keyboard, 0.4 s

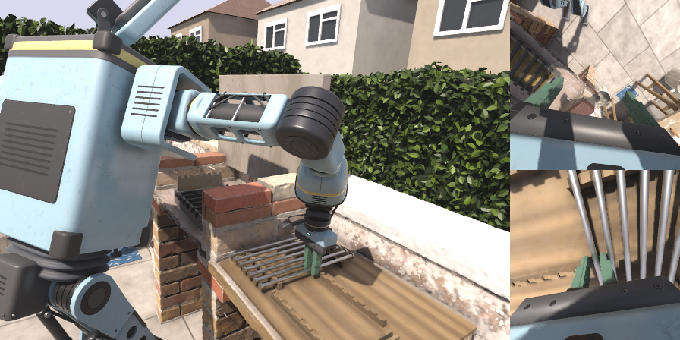R 176 467 741, -1 100 1, -51 -1 86, 19. L -563 106 1219, 0 100 0, -91 0 41, 110. Base. Camera 506, 1 26 97, 100 -5 0

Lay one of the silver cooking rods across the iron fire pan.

R> x19
